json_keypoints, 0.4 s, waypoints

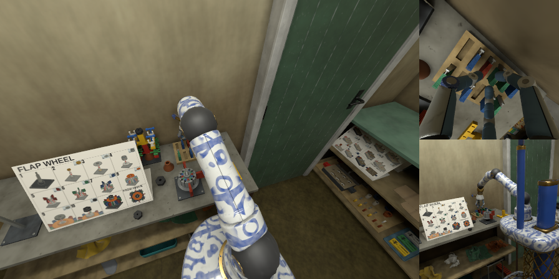R 685 47 95, 21 0 -98, 17 -98 3, 26, tips 0 -21 147, 18 11 146, -18 10 147. Base. Camera 17 127 748, 67 -21 -72, -30 -96 0
{"arm": {"points": [659.5, 46.9, 212.5, 681.3, 69.9, 94.5, 689.2, 24.8, 96.1], "thumb": [0.0, -21.3, 146.9], "index": [17.9, 10.7, 146.2], "middle": [-17.8, 10.4, 146.6]}, "base": [0.0, 0.0, 0.000]}

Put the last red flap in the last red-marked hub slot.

{"arm": {"points": [656.7, 47.2, 197.2, 683.2, 70.7, 80.3, 686.5, 24.6, 80.9], "thumb": [0.0, -21.4, 147.0], "index": [18.5, 10.7, 146.6], "middle": [-18.1, 10.4, 146.7]}}
